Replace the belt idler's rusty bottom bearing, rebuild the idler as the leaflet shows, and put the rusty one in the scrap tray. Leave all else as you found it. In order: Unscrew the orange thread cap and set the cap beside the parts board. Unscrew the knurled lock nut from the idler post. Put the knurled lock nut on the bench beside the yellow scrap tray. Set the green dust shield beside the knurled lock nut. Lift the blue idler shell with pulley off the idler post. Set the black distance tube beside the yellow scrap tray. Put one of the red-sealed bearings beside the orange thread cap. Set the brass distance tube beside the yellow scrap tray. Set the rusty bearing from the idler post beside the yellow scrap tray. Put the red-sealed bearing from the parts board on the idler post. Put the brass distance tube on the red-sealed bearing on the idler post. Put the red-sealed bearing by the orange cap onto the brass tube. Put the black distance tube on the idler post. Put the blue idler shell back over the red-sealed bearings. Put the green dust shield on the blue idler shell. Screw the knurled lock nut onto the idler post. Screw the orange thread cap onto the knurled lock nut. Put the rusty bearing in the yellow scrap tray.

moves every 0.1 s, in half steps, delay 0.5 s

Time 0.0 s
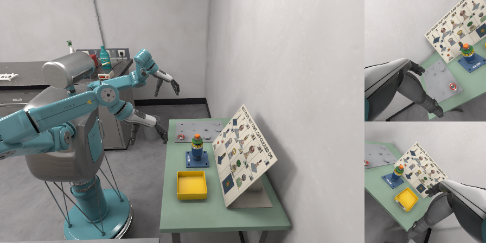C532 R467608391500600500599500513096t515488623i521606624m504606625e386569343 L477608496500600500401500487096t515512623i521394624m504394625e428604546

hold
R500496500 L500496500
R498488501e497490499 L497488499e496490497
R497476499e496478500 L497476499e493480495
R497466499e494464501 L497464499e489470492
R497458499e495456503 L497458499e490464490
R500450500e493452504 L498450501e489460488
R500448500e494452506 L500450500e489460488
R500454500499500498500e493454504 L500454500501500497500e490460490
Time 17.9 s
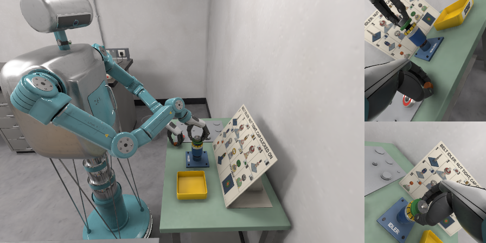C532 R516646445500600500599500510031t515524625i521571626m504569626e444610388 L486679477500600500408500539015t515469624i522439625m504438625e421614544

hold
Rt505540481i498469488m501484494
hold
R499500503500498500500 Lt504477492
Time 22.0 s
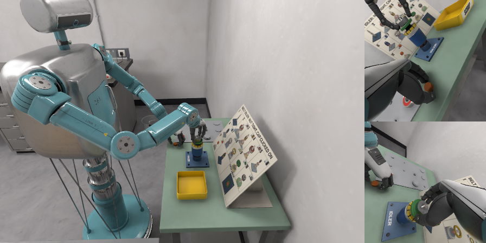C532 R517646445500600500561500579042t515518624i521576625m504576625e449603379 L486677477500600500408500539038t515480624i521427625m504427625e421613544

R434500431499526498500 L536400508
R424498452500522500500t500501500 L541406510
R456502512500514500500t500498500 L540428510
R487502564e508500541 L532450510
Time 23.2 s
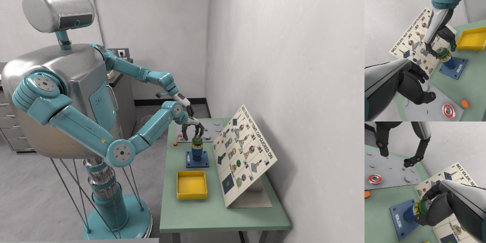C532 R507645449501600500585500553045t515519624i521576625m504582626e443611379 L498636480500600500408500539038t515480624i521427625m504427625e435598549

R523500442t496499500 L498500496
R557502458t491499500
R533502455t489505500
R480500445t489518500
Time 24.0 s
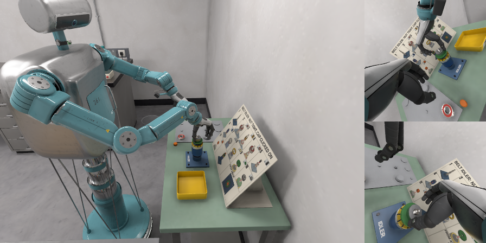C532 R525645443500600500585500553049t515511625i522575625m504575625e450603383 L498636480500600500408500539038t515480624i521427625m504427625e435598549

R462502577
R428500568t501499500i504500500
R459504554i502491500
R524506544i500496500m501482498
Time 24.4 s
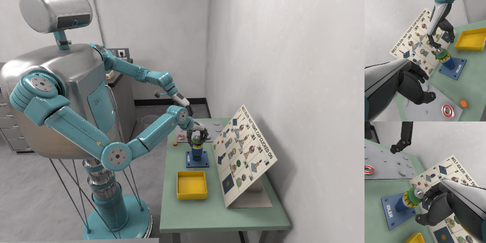C532 R513645436501600499586500552040t514519624i520574625m504575625e443609372 L498636479500600500408500539038t515480624i521427625m504427625e435598549

R579500537
R585500527m500499500
R543498486
R506498447m500502500
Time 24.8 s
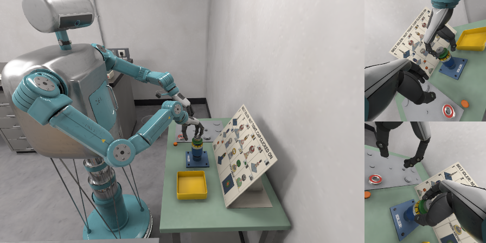C532 R507645449500600500585500552046t515518624i522576625m504581626e443611379 L498636480500600500408500539038t515480624i521427625m504427625e435598549

R524500444
R556502456t490498500i500501500
R533502451t485505500
R485500438t484519500
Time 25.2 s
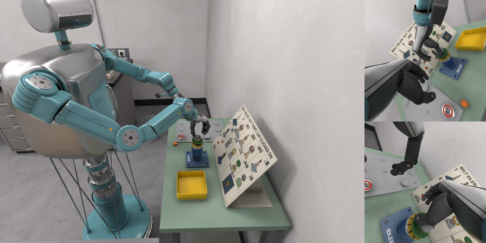C532 R520645453499600500585501553041t518518624i521575626m504574625e449603388 L499636480500600500408500539038t515480624i521427625m504427625e435598549

R438502443t493515499
R426498460t500504500
R456500515t502500500
R487502564t503498500i500499500
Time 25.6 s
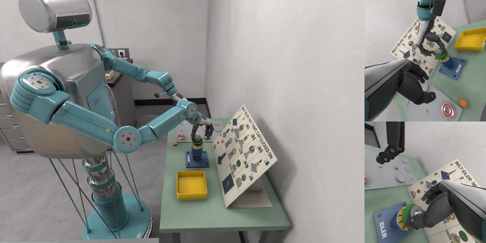C532 R524645443500600500585501552053t518507625i521575626m504575625e450603383 L498636480500600500408500539038t515480624i521427625m504427625e435598549

R464502576e502504538
R425500572t501499500
R456502558i504488499
R520506546m503483498
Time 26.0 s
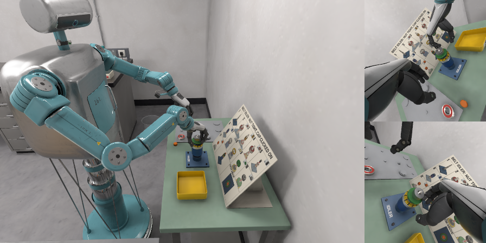C532 R513645436501600499586500552040t513520624i520575625m504575625e443609372 L498636479500600500408500539038t515480624i521427625m504427625e435598549

R579500537i500499500m501491499
R587502526m500498500
R543498486m500501500
R498496449
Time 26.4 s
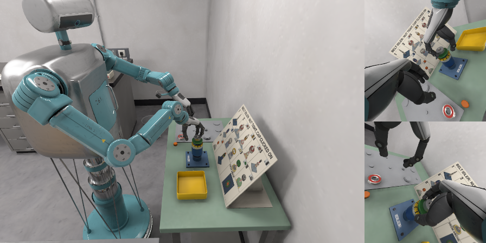C532 R507645449500600500585500552045t515518624i521576625m504581626e443610379 L498636480500600500408500539038t515480624i521427625m504427625e435598549

R490500447m500501500
Rt491498500
Rt490501500
Rt492504499
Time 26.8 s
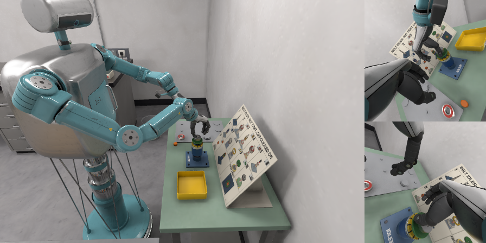C532 R520645453499600500585501553041t518519624i521575625m504574625e449603388 L499637480500600500408500539038t515480624i521427625m504427625e435598549

R502498499t493506499
Rt494507499
R508500498t496508499
R536500495t497508499
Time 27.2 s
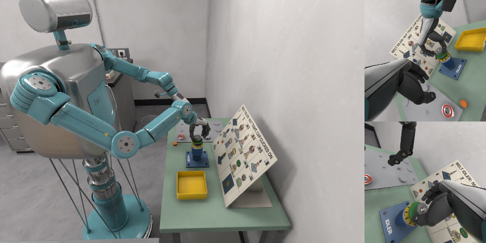C532 R518645447500600500585500553046t517514625i521575625m504575625e448606382 L499636480500600500408500539038t515480624i521427625m504427625e435598549

R561498490t498509499
R532498471t500513499
R474500452t503511499
R433500443t504500500
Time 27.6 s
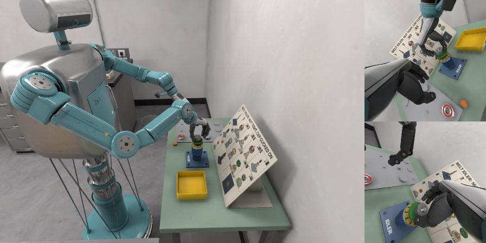C532 R518645446500600500585501553046t513514624i521575625m504575625e448605382 L498636480500600500408500539038t515480624i521427625m504427625e435598549

R424498455t504496501
R455500508t503495501
R488502563
R467502579i501501500e504504541
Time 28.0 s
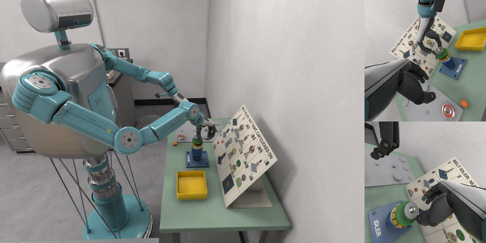C532 R523645440500600500585500553037t511523623i521575625m504575625e449604379 L499637480500600500408500539038t515480624i521427625m504427625e435598549

R428500568t500499500
R453502552i502491499
R517506545m502483498
R575500539i500499500m500489498
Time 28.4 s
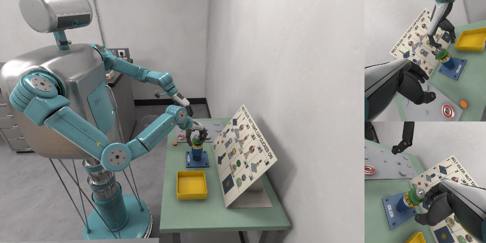C532 R514645438501600499586500551041t515519624i518576625m504575625e444609374 L499636479500600500408500539038t515480624i521427625m504427625e435598549

R587502531m500498500
R549498490m500501500
R504496448m500503501
R512500437
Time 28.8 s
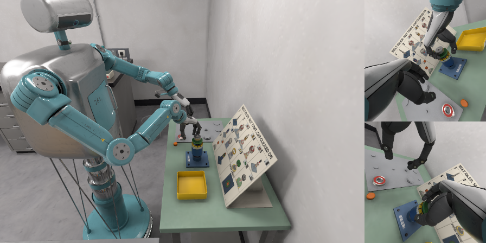C532 R509645451500600500585500553042t515519624i521575625m504576625e445609382 L498636480500600500408500539038t515480624i521427625m504427625e435598549

R537502451t493499500
R526502459t490504500
R486500465t495508499
R456500460t499503500
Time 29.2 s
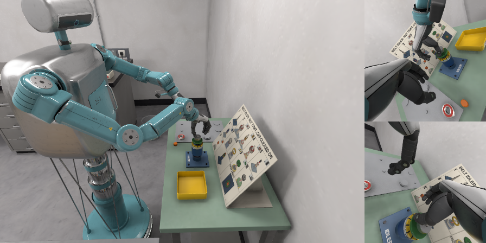C532 R519645450500600500585500553041t521519624i521575625m504575625e449605385 L498636480500600500408500539038t515480624i521427625m504427625e435598549

R448498467t501501500
R463500506t502499500
R478502548
R464502569
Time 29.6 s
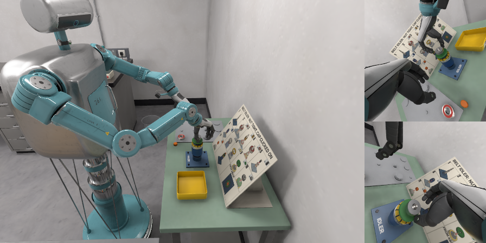C532 R521645441500600500585500553042t513518624i521575625m504575625e448605379 L499637480500600500408500539038t515480624i521427625m504427625e435598549

R445502562t501500500i502492500
R471502543i501491500m500494499
R521504527i500498500m500490498
R555502523m500494499
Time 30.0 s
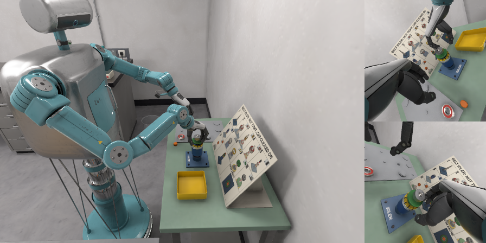C532 R515645440501600500586499552046t514518624i519582626m504575625e444609375 L499636479500600500408500539038t515480624i521427625m504427625e435598549

R560500518i500502500m500499500
R538498491
R518498461m500502500e505492472
R526500452t497501500m500501500
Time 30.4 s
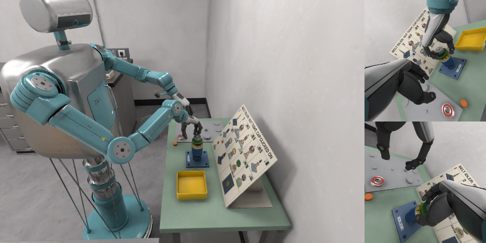C532 R511645450500600500585500553042t515518624i521574626m504576625e445609382 L498636480500600500408500539038t515480624i521427625m504427625e435598549

R542500459t493505500
R520500465t494511499
R481500465t498511499
R456500460t500504500
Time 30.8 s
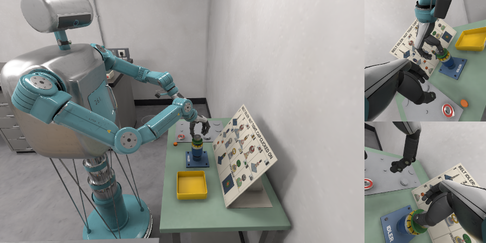C532 R518645449499600500585501553046t521514625i521575626m504575625e448605385 L498636480500600500408500539038t515480624i521427625m504427625e435598549

R450498466t501499500
R463500504t502498500
R480500547
R494498557t501499500
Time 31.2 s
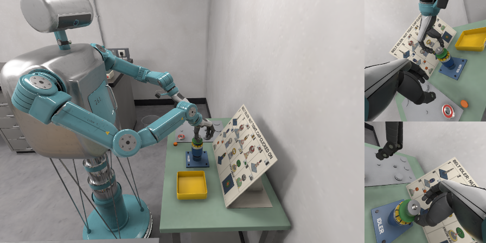C532 R521645441500600500585500553041t513520624i521575626m504575625e448605379 L499637480500600500408500539038t515480624i521427625m504427625e435598549

R504494537i502492499
R512494510i501493499
Ri500498500
hold
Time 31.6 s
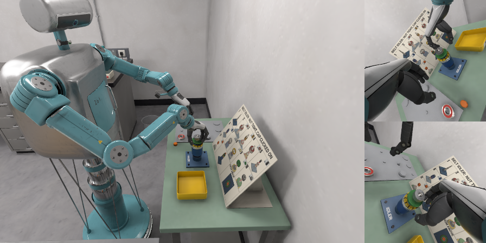C532 R515645440501600500585500552045t515519624i519582626m504575625e445608375 L499636479500600500408500539038t515480624i521427625m504427625e435598549

Ri500501500
Ri500501500
hold
hold
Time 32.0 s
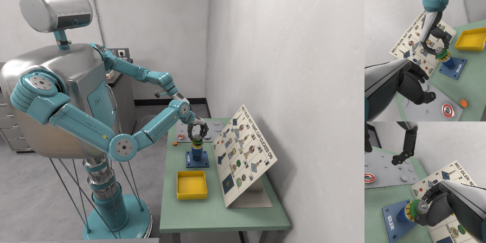C532 R516644445500600500585500553041t515518624i522574625m504575625e447607379 L499636480500600500408500539038t515480624i521427625m504427625e435598549

hold
Rt500504500i500495500m500495500
Rt500510500i500490500m500489500
Rt500504500i500498500m500499500
Rt501508499i499495499m500499499
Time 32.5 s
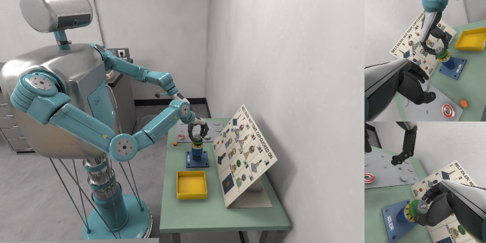C532 R516644445500600500585500553042t515518624i521575625m504575625e447607379 L499636480500600500408500539038t515480624i521427625m504427625e435598549

R500500500t501513496i499492497m500498498
Rt501515496i499489497
R500498500500494500500t501511497i500490498m500496499
R500496500500478500500t501510498
R502494499500466500500i500491498
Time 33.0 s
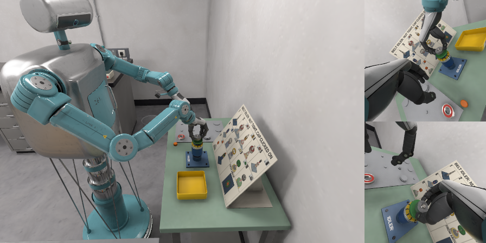C532 R516644445500600500585500553033t515523624i521571626m504570625e447607380 L499636480500600500408500539038t515480624i521427625m504427625e435598549

R502492499500462500500
R500482500500468500500t501513497i499490498
R497466499500482500500t501515496m500496499
R494456497500496500500
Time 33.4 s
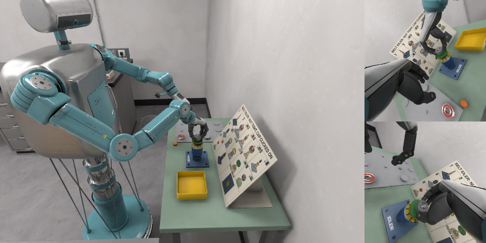C532 R516643445500600500581500559030t515525624i521570625m504570624e447606379 L499636480500600500408500539038t515480624i521427625m504427625e435598549

R484458491500510500500t502516496i500488497m500495499
R474470485500520500500t502516496i500487497
R464488479501530502500
R459502474501536502500
